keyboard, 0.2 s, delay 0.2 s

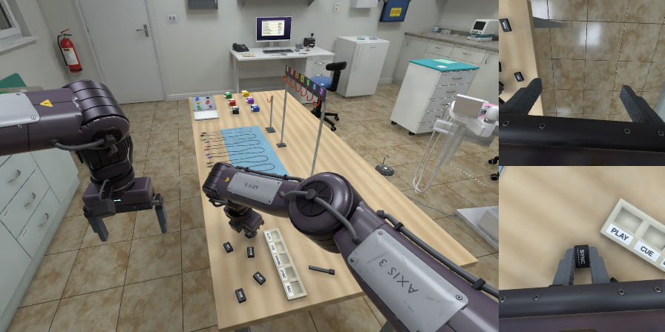R 4 622 532, 21 95 24, 76 0 -65, 19. L -243 414 356, 0 100 0, -98 0 -18, 110. Camera 638, 0 57 82, 100 0 0

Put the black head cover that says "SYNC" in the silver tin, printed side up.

R> x19
